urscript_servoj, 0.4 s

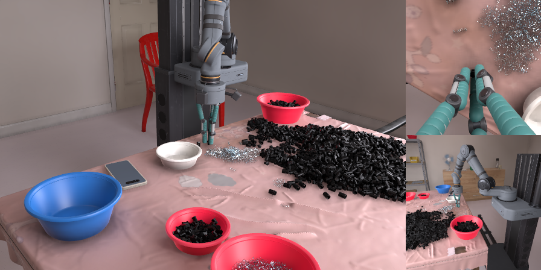R joints 21 31 32 122 -7 30 38, 404 -302 741, 0 0 -100, 99 -12 0, 11. Torso joints 626. Base. Camera 1308 -1152 1259, -69 62 -38, 67 74 2
servoj([0.3624, 0.5348, 0.5502, 2.1375, -0.1309, 0.5198, 0.6571])
rq_move(233)
set_torso([0.626])
set_base([0.000, 0.000, 0.0000])

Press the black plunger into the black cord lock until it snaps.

servoj([0.3698, 0.5272, 0.5075, 2.1312, -0.1456, 0.5762, 0.6422])
rq_move(255)
